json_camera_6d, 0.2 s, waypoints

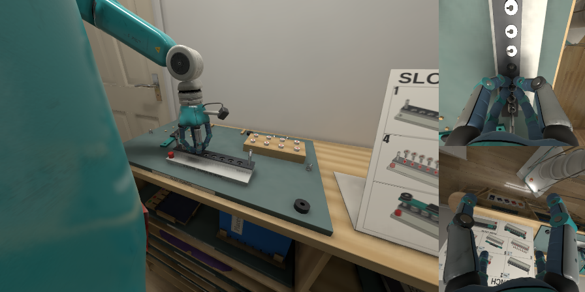R 348 -20 -70, 0 88 47, -57 -39 72, 126, tips 0 -73 123, 72 0 123, 0 72 123, -72 0 123. L -63 6 426, 6 90 44, 34 40 -85, 10, tips 0 12 123, 11 0 123, 0 -11 122, -12 0 123. Base. Head 55 28. Camera 267, 0 -88 -47
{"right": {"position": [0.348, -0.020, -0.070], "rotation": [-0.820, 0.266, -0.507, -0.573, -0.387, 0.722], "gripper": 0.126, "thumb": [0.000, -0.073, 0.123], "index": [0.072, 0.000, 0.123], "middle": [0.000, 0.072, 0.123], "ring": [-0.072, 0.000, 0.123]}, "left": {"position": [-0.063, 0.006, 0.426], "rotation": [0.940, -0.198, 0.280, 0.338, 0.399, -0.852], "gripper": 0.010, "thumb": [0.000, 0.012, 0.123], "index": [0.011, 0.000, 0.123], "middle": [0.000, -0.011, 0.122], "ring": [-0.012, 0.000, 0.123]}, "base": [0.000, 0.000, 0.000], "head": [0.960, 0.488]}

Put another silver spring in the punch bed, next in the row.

{"right": {"position": [0.348, -0.020, -0.070], "rotation": [-0.819, 0.266, -0.508, -0.573, -0.387, 0.722], "gripper": 0.126, "thumb": [0.000, -0.073, 0.123], "index": [0.072, 0.000, 0.123], "middle": [0.000, 0.072, 0.123], "ring": [-0.072, 0.000, 0.123]}, "left": {"position": [-0.061, 0.006, 0.427], "rotation": [0.941, -0.165, 0.296, 0.339, 0.441, -0.831], "gripper": 0.000, "thumb": [0.000, 0.007, 0.120], "index": [0.001, 0.000, 0.117], "middle": [0.000, -0.002, 0.118], "ring": [-0.002, 0.000, 0.118]}, "base": [0.000, 0.000, 0.000], "head": [0.958, 0.488]}
